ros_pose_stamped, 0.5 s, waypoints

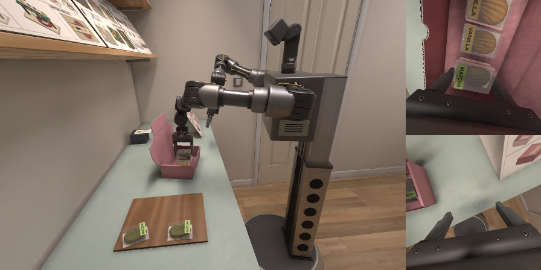R 462 -202 161, 26 0 -97, 0 -100 0, 99. L 576 26 55, -1 0 -100, 100 3 -1, 81. Base. Camera 277 968 552, 18 -91 -37, -98 -17 -5
right_pose: {position: {x: 0.4624, y: -0.2018, z: 0.1605}, orientation: {x: 0.991, y: 0.000, z: 0.130, w: 0.000}}
right_gripper: {position: 0.0991}
left_pose: {position: {x: 0.5764, y: 0.0258, z: 0.0552}, orientation: {x: -0.696, y: -0.718, z: 0.002, w: 0.002}}
left_gripper: {position: 0.0812}
base: {forward: 0.0000, left: 0.0000, turn_left: 0.000}

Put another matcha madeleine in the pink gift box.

right_pose: {position: {x: 0.4620, y: -0.2016, z: 0.1608}, orientation: {x: 0.991, y: 0.000, z: 0.130, w: 0.001}}
left_pose: {position: {x: 0.5758, y: 0.0263, z: 0.0456}, orientation: {x: -0.692, y: -0.722, z: 0.002, w: 0.000}}
left_gripper: {position: 0.0962}
base: {forward: -0.0001, left: 0.0000, turn_left: -0.001}
